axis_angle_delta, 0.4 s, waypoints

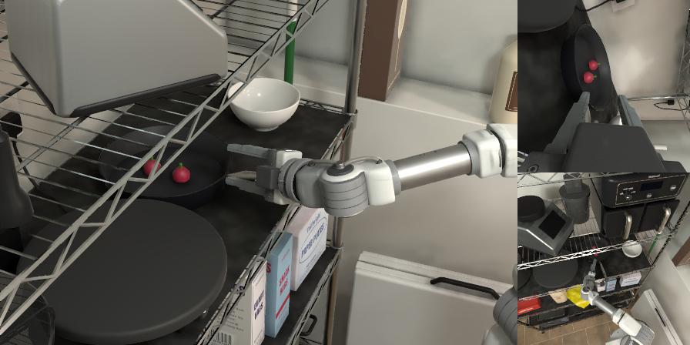R 539 137 108, 88 -37 -29, 13 -40 91, 44. Camera 93 1087 801, 32 -76 -56, -92 -40 2

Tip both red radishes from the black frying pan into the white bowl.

position: 0.1 -0.6 -1.4; rotation: -0.75 0.40 0.53 0.2
